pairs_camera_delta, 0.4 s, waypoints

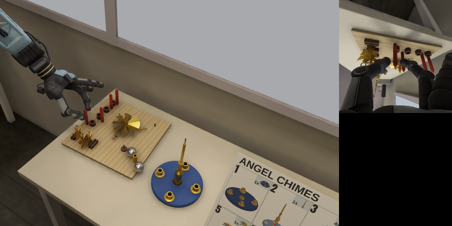R -320 -10 1072, 50 69 52, 25 -69 68, 24, tips 0 -25 175, 30 124 157, 0 23 177, -30 124 157. Camera 852, 9 -71 -70

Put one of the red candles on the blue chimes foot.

position x=-1 y=+6 z=+6 rotation rx=+0.1 ry=+0.0 rz=+0.0 grip=-4 thumb thumb_x=+0 thumb_y=+3 thumb_z=+0 index index_x=+0 index_y=+0 index_z=+0 middle middle_x=+0 middle_y=-2 middle_z=+0 ring ring_x=+0 ring_y=+0 ring_z=+0
